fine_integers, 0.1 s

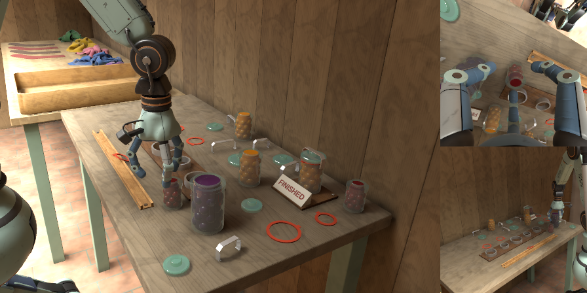R 284 -223 107, 0 -1 -100, 23 97 0, 65, tips 0 -41 146, 35 20 146, -35 20 146. Base. Camera -43 -849 491, 56 72 -42, 79 -61 2
28357,-22338,10726,3579,31191,-81,6546,0,-4071,14617,3531,2030,14637,-3533,2030,14637,0,0,0

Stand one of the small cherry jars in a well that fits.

29105,-22023,9526,3639,31155,-39,6583,0,-4096,14622,3567,2040,14642,-3569,2039,14642,-2,-3,0
